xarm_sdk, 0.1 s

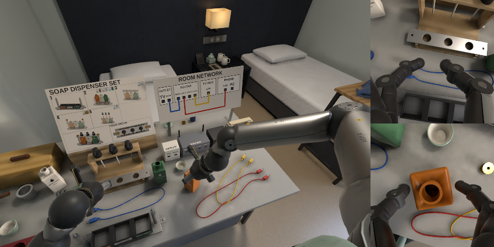R 496 -187 884, 38 15 -91, 37 -93 0, 66, tips 0 -43 145, 23 102 129, 0 41 146, -23 102 129. L 513 173 966, 65 5 -76, 10 -100 2, 22, tips 0 21 145, 23 -102 130, 0 -19 147, -23 -102 130. Base. Camera 133 -28 1541, 70 -24 -68, -33 -95 0
right.set_servo_cartesian([496.3, -187.5, 883.7, -179.9, -24.4, 21.6])
right.set_gripper_position(445)
right.move_thumb(0.0, -42.6, 144.8)
right.move_index(23.0, 102.2, 129.2)
right.move_middle(0.0, 41.1, 146.4)
right.move_ring(-23.0, 102.2, 129.2)
left.set_servo_cartesian([512.6, 172.9, 966.4, 178.7, -40.5, 6.5])
left.set_gripper_position(147)
left.move_thumb(0.0, 20.6, 144.7)
left.move_index(23.0, -101.6, 130.2)
left.move_middle(0.0, -19.0, 146.6)
left.move_ring(-23.0, -101.6, 130.2)
base.move(0.0, 0.0, 0.0)

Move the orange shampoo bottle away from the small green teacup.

right.set_servo_cartesian([496.3, -187.5, 881.6, -179.8, -24.5, 21.6])
right.set_gripper_position(449)
right.move_thumb(0.0, -43.2, 144.8)
right.move_index(23.0, 101.8, 129.8)
right.move_middle(0.0, 41.3, 146.5)
right.move_ring(-23.0, 101.8, 129.8)
left.set_servo_cartesian([512.5, 173.0, 966.4, 178.6, -40.5, 6.5])
left.set_gripper_position(150)
left.move_thumb(0.0, 21.5, 144.7)
left.move_index(23.0, -102.9, 129.3)
left.move_middle(0.0, -18.7, 146.7)
left.move_ring(-23.0, -102.9, 129.3)
base.move(0.1, -0.1, 0.0)
